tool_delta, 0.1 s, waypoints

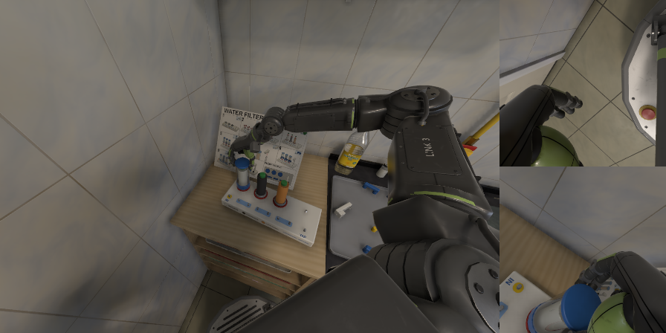R -29 443 456, 1 100 0, -92 1 39, 49, tips 16 13 124, 24 77 126, 6 78 126, -10 40 60, -21 40 54. L -234 958 -184, 54 61 -59, 69 -71 -10, 96, tips 15 12 123, 21 -106 124, 4 -106 125, -13 -107 122, -28 -104 102. Base. Head -25 45. Camera 1445, 0 71 71, 100 0 0

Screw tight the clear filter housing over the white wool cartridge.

R498496502501499547485t498510499i499491499m499492498r500501497l500500499 L500501500 B500500500 E501500
